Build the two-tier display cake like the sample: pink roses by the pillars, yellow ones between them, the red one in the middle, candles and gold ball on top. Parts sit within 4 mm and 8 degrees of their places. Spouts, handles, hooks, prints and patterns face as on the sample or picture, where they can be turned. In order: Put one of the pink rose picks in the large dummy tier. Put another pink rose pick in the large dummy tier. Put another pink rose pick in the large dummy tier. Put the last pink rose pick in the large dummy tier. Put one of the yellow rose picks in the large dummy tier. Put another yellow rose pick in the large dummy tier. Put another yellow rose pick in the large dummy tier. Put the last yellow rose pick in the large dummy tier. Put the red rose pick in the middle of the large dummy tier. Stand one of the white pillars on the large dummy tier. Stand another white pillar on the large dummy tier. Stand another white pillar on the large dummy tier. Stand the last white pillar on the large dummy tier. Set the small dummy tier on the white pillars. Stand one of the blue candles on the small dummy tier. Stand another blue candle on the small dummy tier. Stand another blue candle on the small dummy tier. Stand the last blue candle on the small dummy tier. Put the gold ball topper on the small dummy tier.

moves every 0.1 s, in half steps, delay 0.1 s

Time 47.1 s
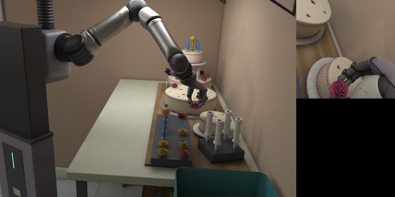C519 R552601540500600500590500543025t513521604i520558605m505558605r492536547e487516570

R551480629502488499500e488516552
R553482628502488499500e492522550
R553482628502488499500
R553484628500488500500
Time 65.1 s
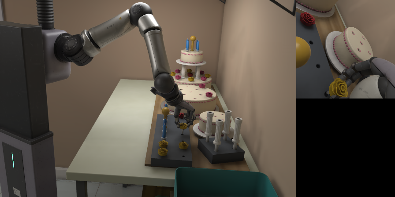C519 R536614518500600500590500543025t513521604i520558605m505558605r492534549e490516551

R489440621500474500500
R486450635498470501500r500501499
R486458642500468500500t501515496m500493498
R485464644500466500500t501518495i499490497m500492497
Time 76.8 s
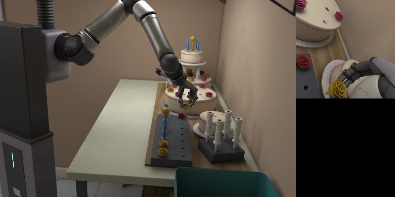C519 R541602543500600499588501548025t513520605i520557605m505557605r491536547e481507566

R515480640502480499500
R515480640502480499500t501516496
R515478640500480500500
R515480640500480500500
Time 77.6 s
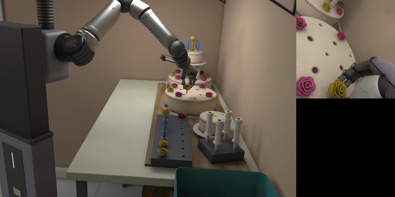C519 R547596589500600499575501566025t513520605i519557605m505557605r491536547e473510586

R513484641502480499500e492536550
R513488641502480499500
R514492638500482500500
R513500629500482500500
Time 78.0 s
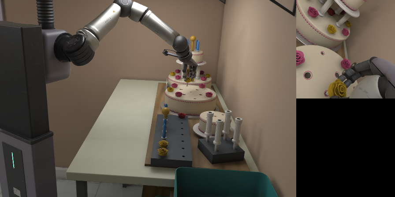C519 R550594612500600499567501574025t513520605i519557605m505557605r491536547e472516594

R511508614500484500500
R508518587502488499500
R503526557502492499500
R500524531e509530511
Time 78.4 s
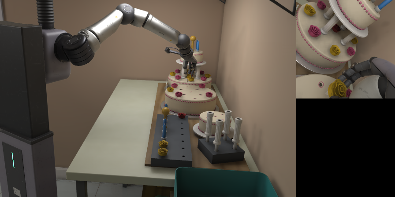C519 R553596630499600499561501580025t513520605i519557605m505557605r491536547e474524598

R499516513
hold
hold
hold
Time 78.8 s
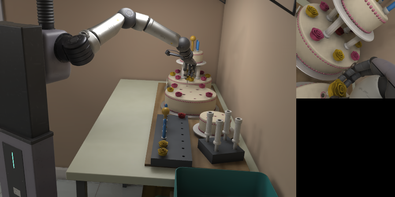C519 R553599633500600500560500580025t513520605i519557605m505557605r491536547e474526599

hold
hold
R498496497
hold
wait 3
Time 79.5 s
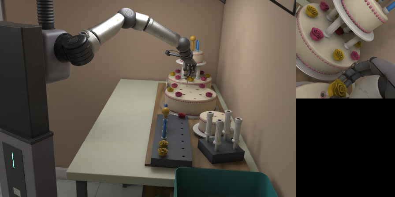C519 R553599632500600500560500580025t513520605i519557605m505557605r491536547e474526599

R497508499
R497518499
R497524499
R497526499
R497528499
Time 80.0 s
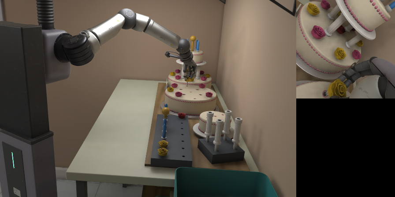C519 R553602632500600500560500580025t513520605i519557605m505557605r491536547e475528599

R497532499
R497532499t500518495
R497530499t501520494i499490497m500490497
Rt501522493i499489497m500489496
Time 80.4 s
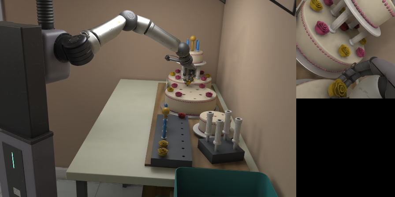C519 R553607632500600500560500580025t513520605i519557605m505557605r491536547e477530598

R497512499t502523493
Rt502523492
hold
hold
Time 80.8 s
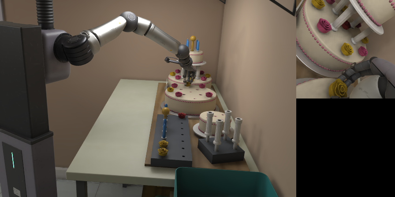C519 R553608632500600500560500580025t513519604i520557605m505557605r491536547e477530598

R497506499t501512497i499494498m500494498
R497504499t500500501i500499500m500499500
R497502499t500499500i500502500m500501500
R497500499t500498500i500503500m500503500
R496496498t500497500i500504500m500504500
R497490499t500496500i500505500m500506500r500499502
R497476499r500498505
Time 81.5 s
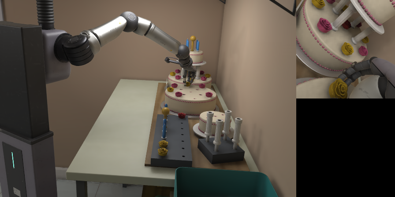C519 R553608632500600500560500580033t512516605i520561605m505562605r491536547e477530598

R497462495r500498506
R490450473500504500500r500499505e482466497
R485446446500508500500r500500504e475448490
R475454412500514500500e474436481
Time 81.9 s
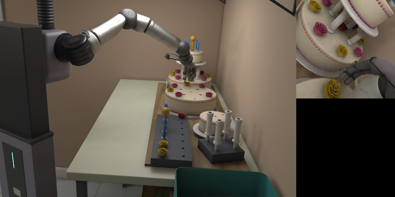C519 R552601629500600500561500579037t512514605i520564605m505564605r491534554e474525598

R470468386500518500500r500500502e476430470
R465480370500520500500e480432461
R464488364500520500500t500501500e485438457
R461492364500520500500e487446454
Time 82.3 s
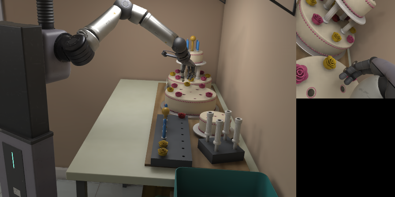C519 R547597610500600500569500572037t512514605i520564605m505564605r491534555e471514592

R461494364498520501500e492452453
R462496365498520501500e495458451
R464496364498522501500e499462451
R464498364500522500500e502468451
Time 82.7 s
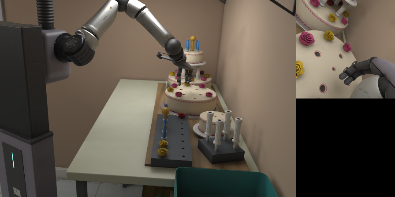C519 R542596587500600500577500564037t513515605i520564605m505564605r491534555e469506584

R464498364500522500500e507474451
R464498364500520500500e508478450
R464498364500520500500e512482448
R464500364498520501500
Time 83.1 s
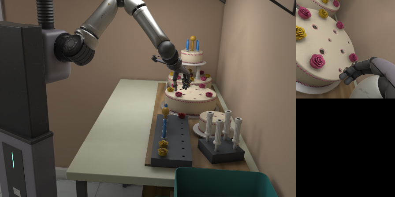C519 R536596565500600500584500554037t513515605i520564605m505564605r491534555e470502576

R464502364498522501500
R465502366498522501500
R465504366500522500500
R465504366500520500500
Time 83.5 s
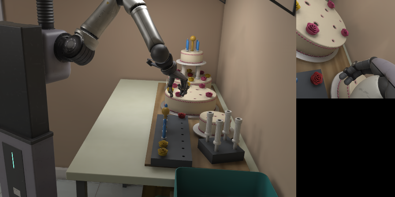C519 R530596543500600500590500544037t513515605i520564605m505564605r491534555e473500566

R464506364500520500500e527508438
R464508364498520501500e530514439
R465510366498522501500e534522438
R465514366498522501500e545536448
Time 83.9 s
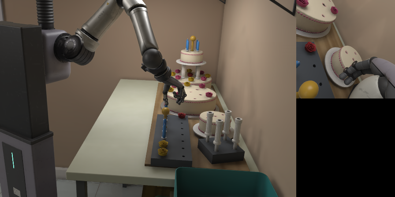C519 R525598521500600500594500533037t513515605i520564605m505564605r491534555e478502555

R465520366500522500500e547544444
R465528370499520498500e545550433
R468538378499518498500e539552423
R473552401498516501500e543562433
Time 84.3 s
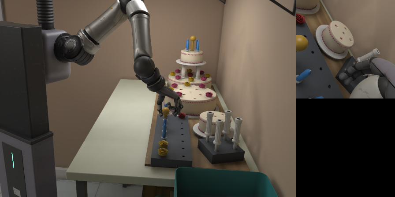C519 R519602499500600501598500522037t513515605i520564605m505564605r491534555e485509545

R479562426498512501500e541564445
R487560456e532554461
R493548478
R496530493
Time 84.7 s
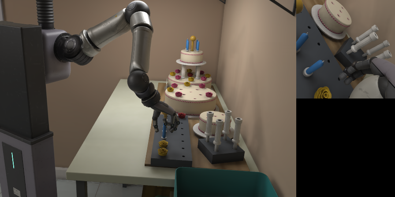C519 R517612489500600500599500517037t513515605i520564605m505564605r491534555e490518537

hold
R499504503
hold
hold
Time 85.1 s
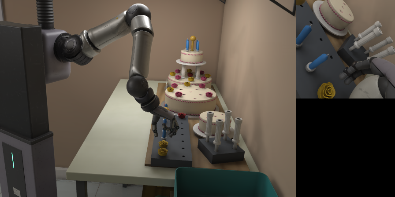C519 R516614489500600500599500517037t513515605i520564605m505564605r491534555e491519536

hold
hold
hold
R500498504
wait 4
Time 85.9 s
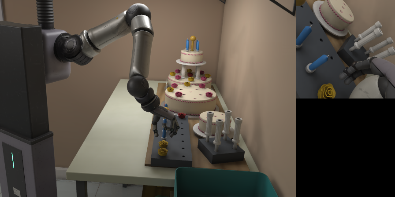C519 R517614489500600500599500517037t513515605i520564605m505564605r491534555e490519536

R498508501
R499520503
R499534503
R499540503t500504500i500496500m500496500
R499538503t500505500
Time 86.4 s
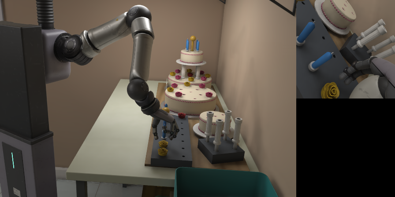C519 R517618489500600500599500517035t513516605i520563605m505564605r491534555e491522534

R498532504t500505500i500496500m500496500
R498520501t500505500i500496500m500496500
Rt500499500i500498500m500496500
Rt500501500i499500500m500501500
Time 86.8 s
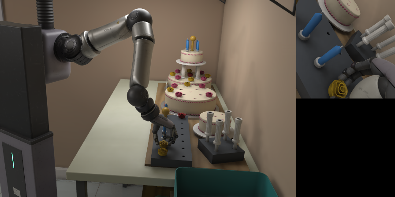C519 R517622489500600500599500517028t512519605i520559605m505559605r491534555e492524532

Rt501510498i499497499m500497499r500500499
R499502503t502519495i499493498m500494498r500500497
Rt502523493i499489498m500491497
Rt502521493m500491497
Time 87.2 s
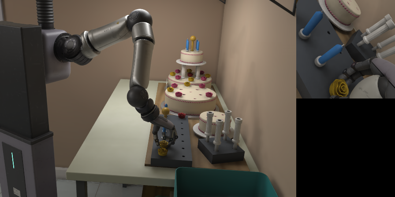C519 R517623489500600500599500517025t513522604i520559605m505559605r491534553e492524532

Ri499488497m500489497r500500498
Rr500500498
Rr500500498
R498492501
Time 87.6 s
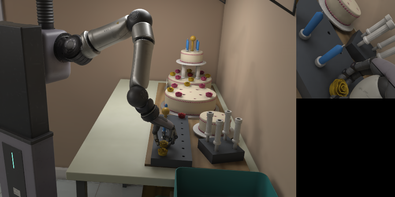C519 R517623490500600500599500517024t513522604i521558605m506558605r491534551e492524532

R498478501t502521493r500500498
R498460501
R499444503
R505428516m499490496r500501498
